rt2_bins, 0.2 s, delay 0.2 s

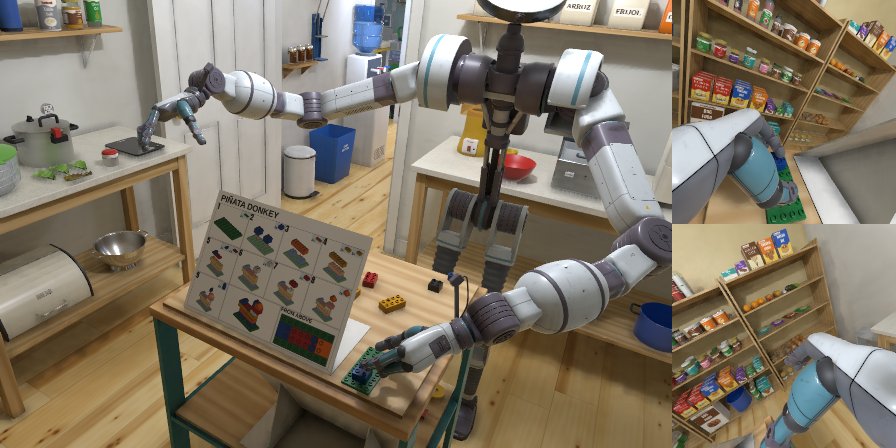R 680 -692 1202, 52 62 -59, 77 -64 0, 119, tips 21 -14 152, 30 130 154, 6 130 155. L 824 13 919, 1 -82 -58, -100 2 -4, 28, tips 22 -25 153, 22 -92 155, 8 -54 93. Base. Camera 1573 311 1628, -78 -43 -45, -51 86 6

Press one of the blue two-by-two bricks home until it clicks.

0 128 128 128 128 128 128 0 128 128 128 128 128 128 128 128 128 128 128 125 128 128 128 195 128 128 128 128 128 128 128 128 128 128 128 128
